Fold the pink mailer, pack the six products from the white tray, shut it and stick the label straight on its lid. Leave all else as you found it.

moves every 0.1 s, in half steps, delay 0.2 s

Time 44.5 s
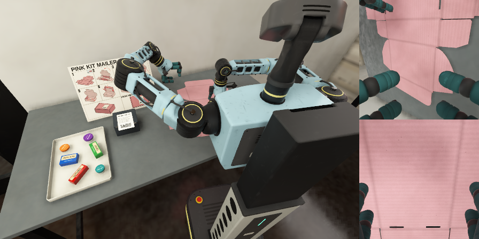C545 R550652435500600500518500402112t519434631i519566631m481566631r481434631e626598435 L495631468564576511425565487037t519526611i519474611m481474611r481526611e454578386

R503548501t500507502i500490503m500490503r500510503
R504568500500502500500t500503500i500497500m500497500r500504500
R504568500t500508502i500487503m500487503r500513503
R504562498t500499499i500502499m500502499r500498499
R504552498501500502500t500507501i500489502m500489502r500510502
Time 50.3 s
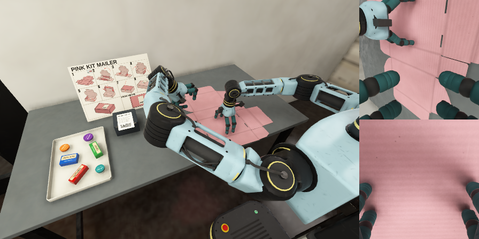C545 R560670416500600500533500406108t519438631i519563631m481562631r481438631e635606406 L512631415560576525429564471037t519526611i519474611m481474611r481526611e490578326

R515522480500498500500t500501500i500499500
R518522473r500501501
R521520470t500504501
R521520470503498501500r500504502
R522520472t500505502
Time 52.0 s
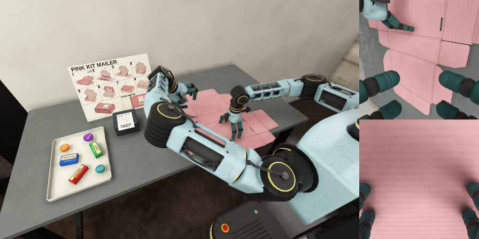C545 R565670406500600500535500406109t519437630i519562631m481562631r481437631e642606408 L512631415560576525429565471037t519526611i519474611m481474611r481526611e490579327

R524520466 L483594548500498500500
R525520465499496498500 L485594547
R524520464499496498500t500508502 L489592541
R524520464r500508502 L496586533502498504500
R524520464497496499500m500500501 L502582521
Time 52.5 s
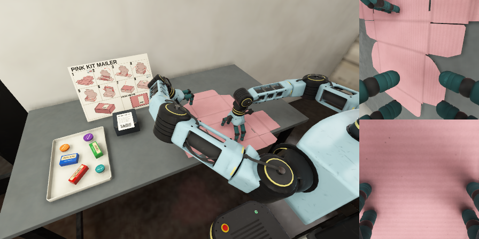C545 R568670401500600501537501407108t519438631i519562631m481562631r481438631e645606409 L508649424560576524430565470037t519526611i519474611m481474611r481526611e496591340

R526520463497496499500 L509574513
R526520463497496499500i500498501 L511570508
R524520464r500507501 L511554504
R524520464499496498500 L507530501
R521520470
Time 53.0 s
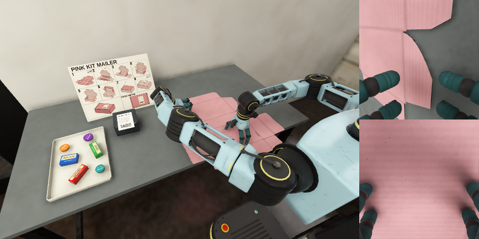C545 R572670394499600500539501408107t519439631i519562631m481562631r481439631e648606409 L508666428559576525430565470037t519526611i519474611m481474611r481526611e503602346

hold
hold
Rr500505502
hold
Rm500500499r500504502
hold
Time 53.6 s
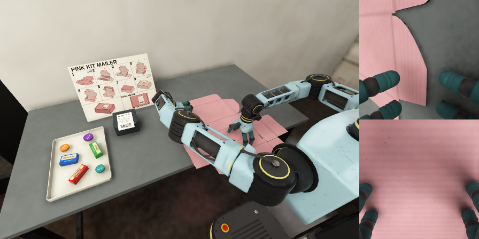C545 R574670391499600500541501409107t519439631i519561631m481561632r481439631e648607410 L509669429559577525429564470037t519526611i519474611m481474611r481526611e503602346

Rm500501499
L503500496
hold
Rm500502500r500504501
Rt500506502i500500501
Ri500501500
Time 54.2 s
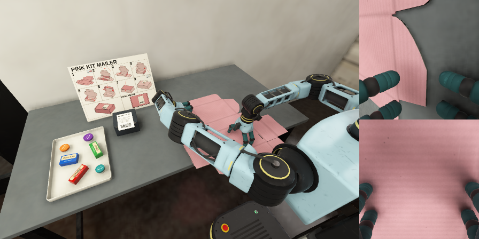C545 R574670391500600501541501409106t519439631i519561631m481561631r481439631e648607410 L509669428559577525429564470037t519526611i519474611m481474611r481526611e503602346

hold
L505498502
R506518495505500502500 L512502510
R506516495512500505500m500503500r500503501 L518504518500498500500
R505514496515500508500 L516504514
R504514494518500509500t500504501m500502500 L511500508
R502512495520502510500t500503500
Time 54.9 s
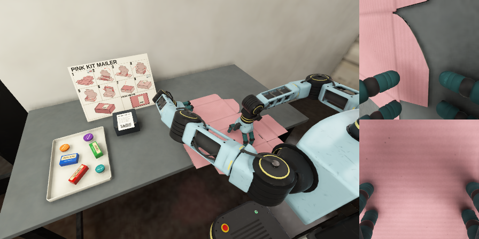C545 R574670391498600504540504409105t519440632i519562631m481562631r481440632e649606410 L510669430559577525430564470037t519526611i519474611m481474611r481526611e505604349

R502512495522502509500t500502500r500501500
Rr500500501
R501516497t500501500i500498501r500499500 L504500500
Rt501500500m500499500 L524500508
Rr500499499 L546500517
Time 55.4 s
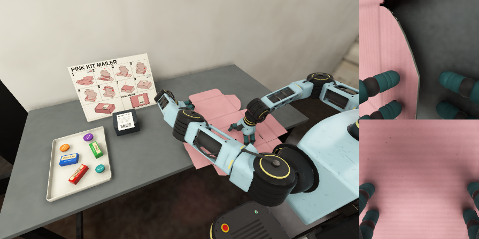C545 R574669391493599514540516410106t518441632i519563631m481563631r481441632e649605410 L511669431559577526430564469037t519526611i519474611m481474611r481526611e506604349

Rt500499500r500498499 L561498524
Ri500497501 L559498525
R501520502497502499500t500499500r500498499 L541490516510500502500
R499522503492502497500t500499500 L521484503519500502500
R499522503488502495500r500498499 L505476493526500503500
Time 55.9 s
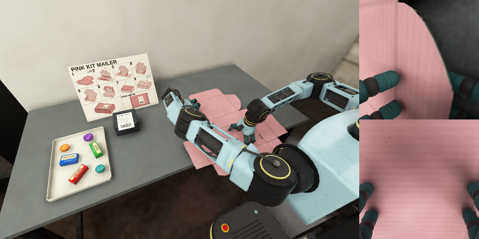C545 R574669390494599514540515410106t519440631i519562631m481562631r481440631e648605410 L521669436559577526429564470037t519526611i519474611m481474611r481526611e508603351

R499522503488500495500t500499500m500499501 L501470488530502501500
R499524503487500495500r500498500 L504450480545506496500e436476429
R499522503487502495500t500499500i500497502 L508428471560510491500
R500522500 L511414459570512493500
Rt500498500 L515412448573514495500
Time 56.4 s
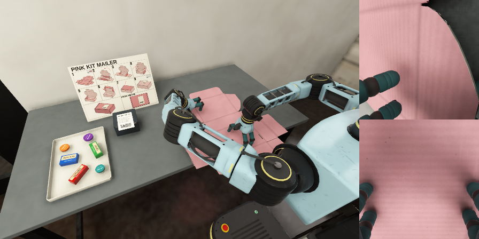C545 R574670391499600502540502409107t519439631i519562631m481562631r481438631e648607409 L523662434559569543429569488037t519527611i519474611m481474611r481526611e494597337

L519418439573518500500
Rr500501501 L521426434571522503500t500499499
L525438428557534517500
L527448422542546531500
Rt499499499r500502500 L529458417530554543500
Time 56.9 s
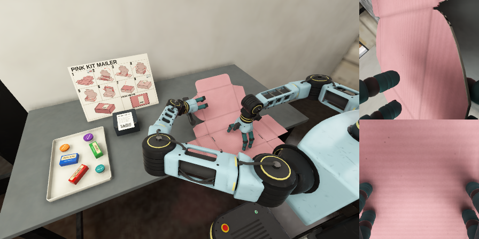C545 R574670391500600501540501408107t519439631i519562632m481562631r481437631e648607409 L528643423567538564431563534038t519527612i519474611m481474611r481526611e484601313

Ri500498500 L531468414525556548500t500498498
Rm500498500 L529478410524556549500
R502520499498500501500t500498500m500498501 L526486421520548541500
Ri500497501m500498501 L507498474505518515500
Rm500498501r500502501 L490508529490486485500
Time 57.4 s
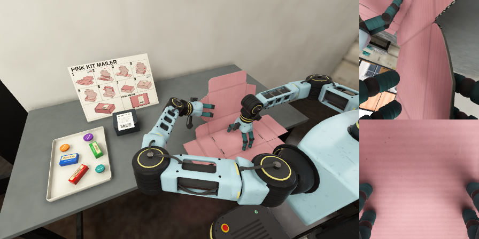C545 R574670391500600501540501408107t518439631i519562631m481562631r481437631e648607409 L534635404574548546437528572037t519526611i519474611m481474611r481526611e482596303

L478516569480462463500
Rr500503501 L474522579476454456500
L474528579474452457500
Rt499498500r500503501 L473536578472452460500t500500501
Rm500498501r500503501 L472548576462454467500t500501501e512504552
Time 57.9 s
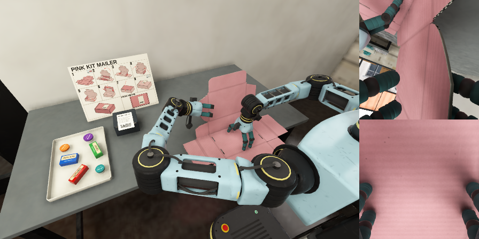C545 R574670391500600501540501408107t519438631i519562631m481562631r481437631e648607409 L531637412574541553433543560036t519526610i519474611m481474611r481526611e483600309

L474552570457460476500e516494564
L482538549467474487500e512490543
Rr500504501 L492520524482486495500
hold
hold
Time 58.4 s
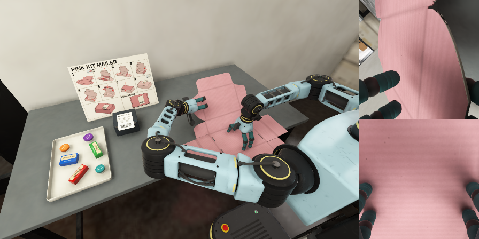C545 R574670391500600501540501408107t518438631i519562631m481562631r481438631e648607409 L526646426566542562431568527037t519527611i519474611m481474611r481526611e485600319

Rt500499499m500497501
hold
hold
L499502503
L497502504
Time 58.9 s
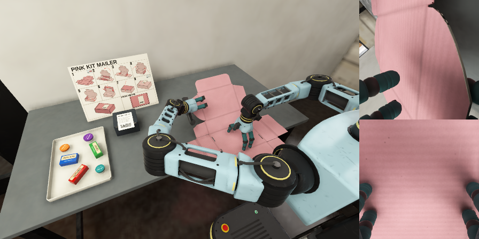C545 R574670391500600500540500408107t518438631i519562631m481562631r481438631e648607409 L526647426565543563431568525037t519527611i519474611m481474611r481526611e485600319

Rr500503502
hold
hold
R501496502 Lt500505505i500494505m500494505r500506505
R507472505499500498500r500504501 Lt500518517i500482519m500482519r500518519
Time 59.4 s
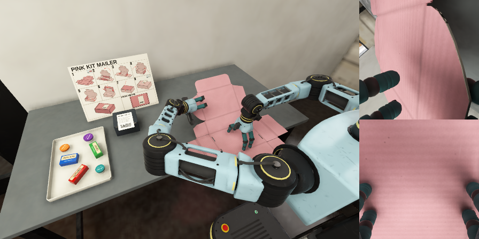C545 R574670391499600500540501408108t519438631i519562631m481562631r481438631e648607409 L526647427565543563431568525037t519527611i519474611m481474611r481526611e485600319

R530454521 Lt500536520i500472520m500472520r500528520
R564450535t500500501i500500501m500500499r500501500 L503498496t500528514i500474514m500474514r500526514
R601464551i500502499m500502499r500498499e606472508 L505498496500500500500t500514503
R625482559t500501500i500502499r500497499e631478499 L505498497t500503499i500489501m500489501r500511501
R636496565t500501500e638480486 Lr500507500
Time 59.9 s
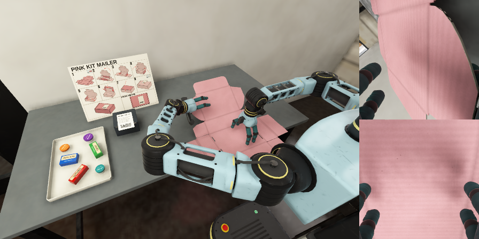C545 R583663397500600500540500408107t518437631i519560632m481560631r481441632e658603411 L525647427565543562431568524101t519561632i519444631m481444631r481556631e485600319

R640500567 Lr500503500
R642500567 Li500499500m500499500
R638502564
R626512558
R607526550
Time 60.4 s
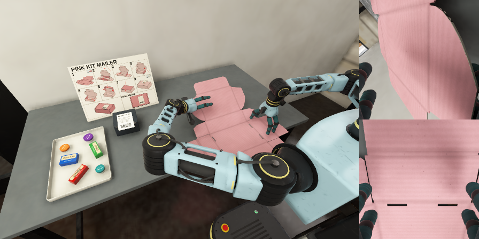C545 R613662411499600500540500408107t518438631i519562631m481562631r481439631e689599404 L526647427565543562431568524108t519562631i519438631m481438631r481562631e485600319

R569540531 Lr500499500
R533546513
R510544502
R501536497
R501522497
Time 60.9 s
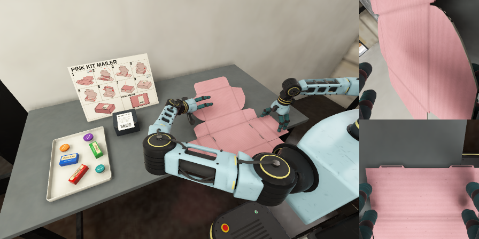C545 R627670418500600499540500408107t518438631i519562631m481562631r481439631e700601398 L526647427565543562431568524108t519562631i519438631m481438631r481562631e485600319

hold
hold
Ri500499501
Rt500501500m500499501
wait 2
Ri500498501
Rr500499500 L503498501
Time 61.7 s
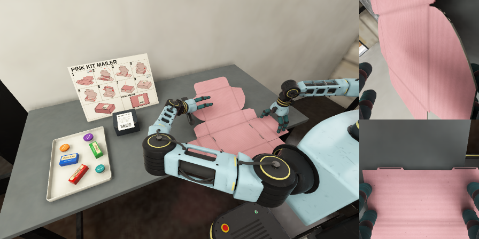C545 R627670418500600500540500408108t519438631i519563631m481562631r481439631e699601398 L526647426565543562431568524108t519562631i519438631m481438631r481562631e485600319

Rm500498501
L503498501
Ri500497501
Rt500501501
hold
L507486488504502500500
Rt500501501m500498501 L518462464513504500500
L527442442523510502500
Ri500497502 L532434429528516507500
Rm500497501 L533440422528526517500
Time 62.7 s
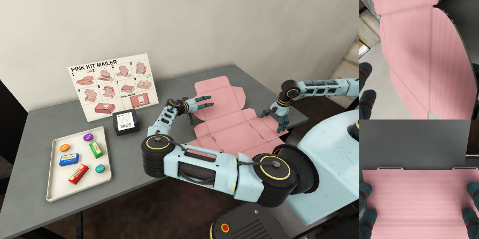C545 R627670418500600500540500408108t519438631i519562631m481562631r481438631e700601398 L527643423566540564431567528108t519562631i519438631m481438631r481562631e483599313

L533450417528540531500
Ri500496501 L531464409527550542500
L530476405527556547500r500499501
L527488400526558549500
L524498399525558552500
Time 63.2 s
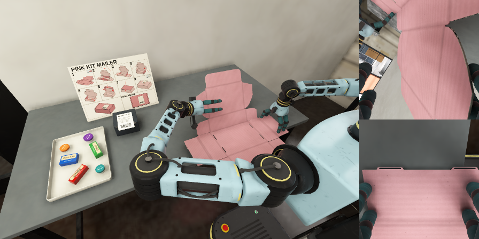C545 R627670418501600500540500409108t519438631i519562631m481562631r481438631e699601398 L534632404573541555432544558108t519562631i519438631m481438631r481562631e482596299

Rt500502500 L524506399525556550500
L528516402521552548500r500497501
L532526406511542541500
L541536411498528532500r500496501
L547546419487518524500
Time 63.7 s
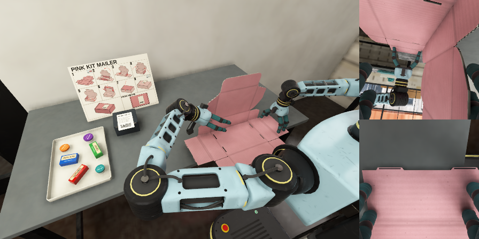C545 R627670418500600500541500409108t519438631i519562631m481562631r481438631e699601398 L539632381572560535452507588108t519562631i519438631m481438631r481563631e482594287

Rm500497502 L553558430480510519500r500498500
L548562443478506513500t500497502r500501500
L540558458478504511500t500496502
L529550473482502509500
Ri500496501m500497501 L521540483486502507500t500496501
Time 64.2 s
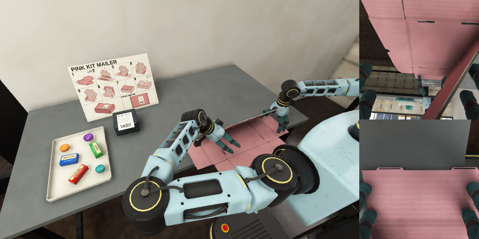C545 R627670418500600500541500409108t519438631i519562631m481562631r481438631e699601398 L549644365564574521460508591109t519563631i519438631m481438631r481561632e483595285

Rt500502501 L513530491491502504500
L509518496
hold
Rt500503501
Ri500496502
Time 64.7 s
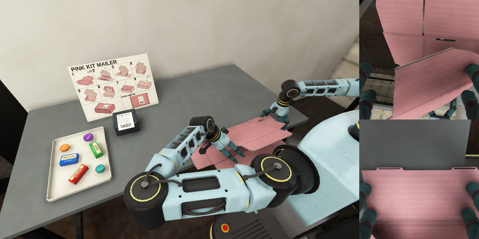C545 R627670418500600500541500409108t519438631i519562631m481562631r481438631e699601398 L552651361561578515461513591108t518562631i519438631m481438631r481562632e482596287

hold
hold
hold
Rm500497500 L488470517506500495500
L474440533515498490500
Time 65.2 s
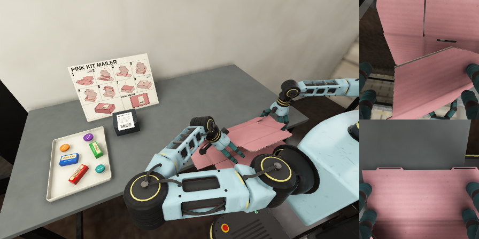C545 R627670418500600500541500409108t519438631i519562631m481562631r481438631e699601398 L552651361561578515461513591108t518562631i519438631m481438631r481562632e482596287

L459424549522498485500
Rm500497501r500500501 L454428560523498484500
L451438573522494481500t501499500
Ri500496501e504506498 L454448583516488479500t501500500e496490524
L463460587504478471500
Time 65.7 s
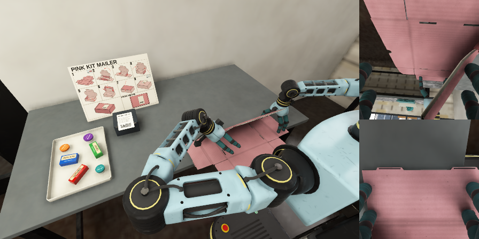C545 R627670418501600500541500409108t519438631i519562631m481562631r481438631e699601398 L545639370566571525461505592106t519560632i519438631m481438631r481562632e483595285

L471470587493468468500
Rr500501500 L480480579488464466500t499501500
Rt500503501 L487488569487466469500
Ri500495501 L489494554488470475500
L492498544489476478500
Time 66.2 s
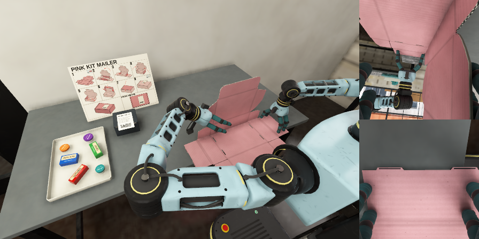C545 R627670418500600500541500409108t519438631i519562631m481562631r481438631e699601398 L538631388574555538446516583107t519561632i519438631m481438631r481562632e482594293

L493500537491480482500
Ri500495502 L493500532493482486500
L494500529494482487500
L496502529494484487500
Rm500496502 L496504529493484486500
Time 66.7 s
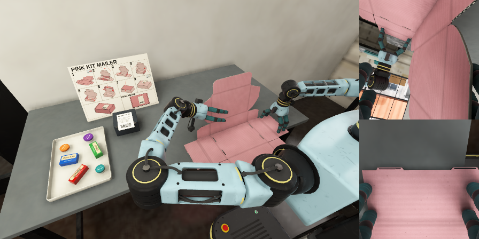C545 R627670418500600500541500409108t519438631i519562631m481562631r481438631e699601398 L536631397575547546437531571107t518561632i519438631m481438631r481562632e482595297

Rt500503502 L493504528493484486500
L495504527494486487500
L494504525494486487500
Ri500494502 L495504527494486487500
Rt500503501 L496506524495486489500
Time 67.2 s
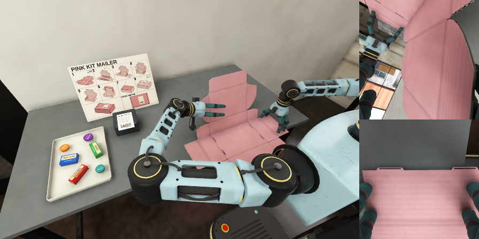C545 R627670418500600500541500409108t519438632i519562631m481562631r481438631e699601398 L534631403574542552433541562107t518561632i519438631m481438631r481562632e482596300

L498504519496490493500
Rt500503500
hold
hold
Rr500500499
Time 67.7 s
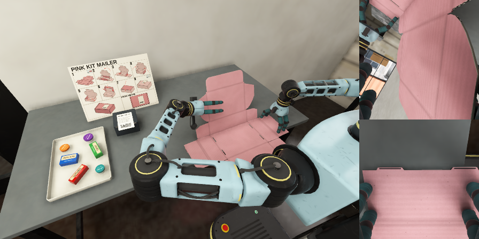C545 R627670418500600500541500409108t519438631i519562631m481562631r481438631e699601398 L533632407573539556432548555107t518561632i519438631m481438631r481562632e482597302

Rt500503501 L497500499
L477496489
L454494478
Rr500500501 L437490471
R504516498 L430490470
R505494496 L430490470
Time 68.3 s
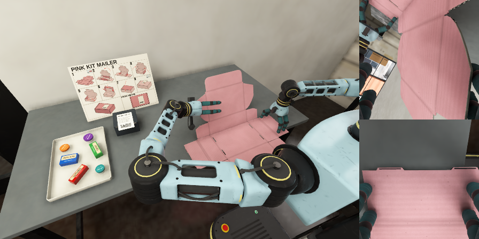C545 R627670418500600500541500409108t519438631i519562631m481562631r481438630e699601398 L528631404573539557431548555107t518561632i519438631m481438631r481562632e482597297

R506466495 L435492472
R508440494m500496501 L456492479
R507428492t500499500i500501500m500500499
R507448492t500498499i500504499m500503499
R505474496t500498499 L501500497
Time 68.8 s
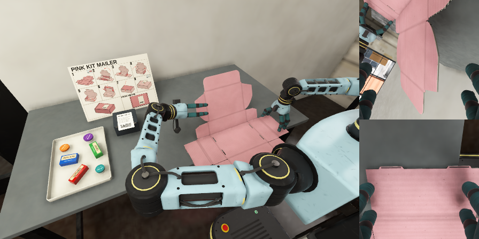C545 R628664418500600500540500408100t519441632i519557633m481558632r481438631e702599397 L514629399573539557432548555107t518561632i519438631m481438631r481562632e482596292

R502494499i500503499
Rt500499500i500502499
L502500499
hold
hold
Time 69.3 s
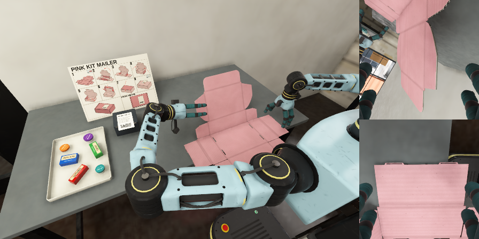C545 R628659417500600500540500408107t519438631i519561631m481561631r481438631e702598397 L514629398573539556432548555107t518561632i519438631m481438631r481562632e482596292

R501500497 L501500497
hold
R499502498
hold
R501500497
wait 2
R502526499e495502503 L518516527492486488500
R502550499e495510503 L538530555487474478500
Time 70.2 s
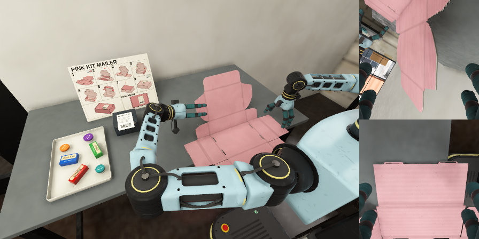C545 R628659417500600500540500408107t519438631i519562631m481561631r481438631e702598397 L514629398573539556432548555107t518561632i519438631m481438631r481562632e482596292

R502564499e491514504 L565532569489472477500
R502558499 L580520559493482486500
R503544496 L583502529501500502500
R503534496 L575490494508516516500
L556482459516530528500
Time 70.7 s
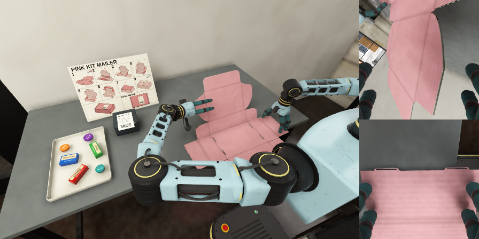C545 R628670417500600500540500408108t519438631i519562631m481562631r481438631e701600397 L527634410569535563431559543107t518561632i519438631m481438631r481562632e482598300

R501522497 L538480437520540537500
L528482424522546540500
L525488419521548543500
Rt500501501 L522494418521548543500t500500499
L521502416521548543500
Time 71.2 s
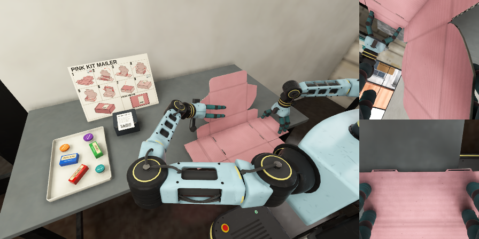C545 R628670417500600500540500408108t519438631i519562631m481562631r481438631e700601397 L536631396574546549435532569107t518561632i519438631m481438631r481562632e482595295

Rt500502501r500501501 L522510413519546544500
L526518412513544540500r500500499
Rt500502500 L531520422495538527500
Ri500499501r500502500 L533520439474532510500t500500501
Re498508501 L530516461454524493500e495492549
